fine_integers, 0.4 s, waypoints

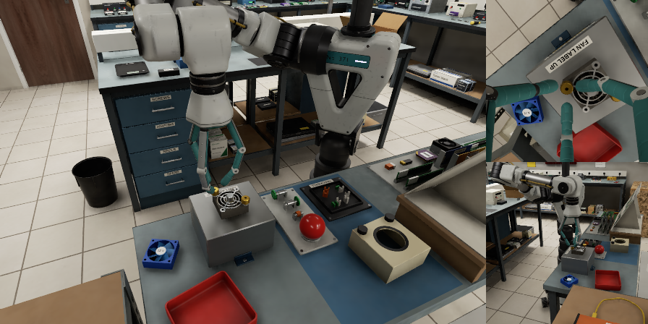R 530 -128 142, 0 -1 -100, 22 97 -1, 26, tips 0 -19 199, 16 10 200, -17 10 200. Camera 924 178 531, -71 -42 -56, -51 86 0
53004,-12781,14228,-3517,-31215,82,2575,0,-1938,19919,1625,975,19963,-1694,964,19964

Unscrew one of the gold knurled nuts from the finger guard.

53060,-12783,13722,-4202,-31123,28,2631,0,-1961,19925,1649,964,19952,-1720,955,19952
